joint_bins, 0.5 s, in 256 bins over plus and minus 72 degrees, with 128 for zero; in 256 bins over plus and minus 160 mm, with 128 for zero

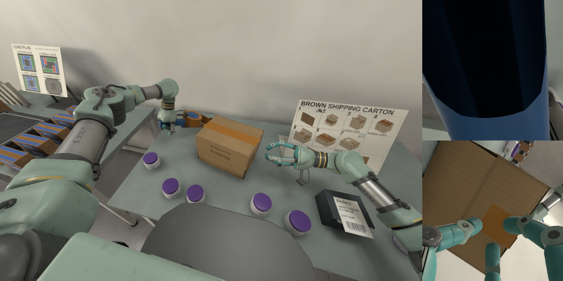R joints 40 46 -44 92 144 -65 -55, 517 -121 142, 13 96 -24, 3 24 97, 28, tips 0 -22 147, 19 11 147, -19 11 146. L joints 92 33 -112 50 136 -109 116, 580 382 80, -24 14 -96, -43 -90 -2, 27, tips 0 0 136, -34 21 69, 20 12 88. Torso joints 314. Base. Head 14 45. Camera 106 20 591, 68 17 -71, 25 -97 0

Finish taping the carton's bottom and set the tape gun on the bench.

128 128 128 128 128 128 128 51 128 128 128 128 128 128 128 128 128 122 127 129 124 124 133 124 23 128 128 128 128 128 128 128 128 128 128 128 128 128 128 128
